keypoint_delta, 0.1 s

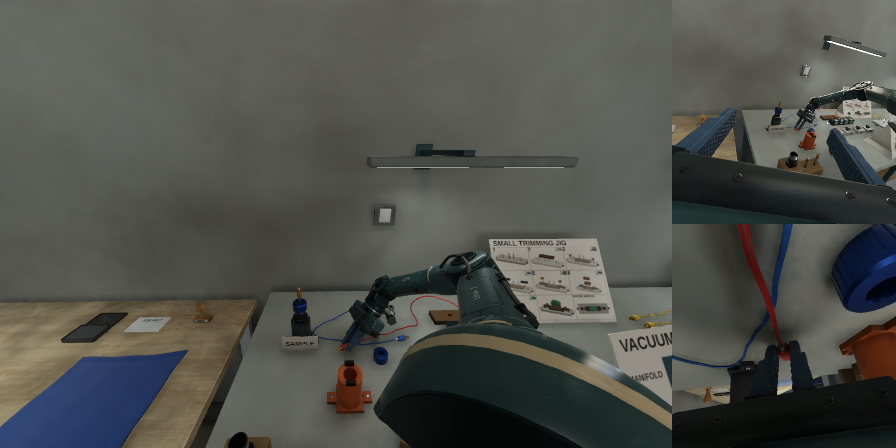R 37 565 535, -58 76 -28, 44 0 -90, 15. L -344 192 44, 39 7 92, 92 3 -39, 110. Base. Head -51 18. Camera 592, 0 32 95, 100 0 0

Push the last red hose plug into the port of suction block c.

R499456498512504489499503515 L500500500 B500500500
